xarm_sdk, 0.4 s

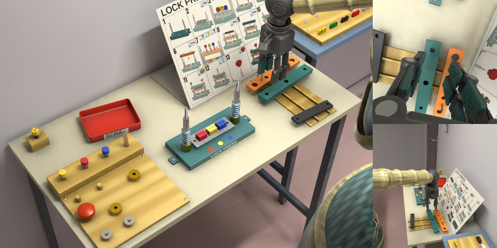R 726 -426 97, 0 0 -100, 100 -1 0, 42. Base. Camera -96 509 1117, 56 -43 -71, -61 -79 0
arm.set_servo_cartesian([726.4, -426.4, 97.2, 179.9, -0.1, 89.2])
arm.set_gripper_position(318)
base.move(0.0, 0.0, 0.0)

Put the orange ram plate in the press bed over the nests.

arm.set_servo_cartesian([773.5, -487.7, 76.9, 179.8, 0.4, 95.0])
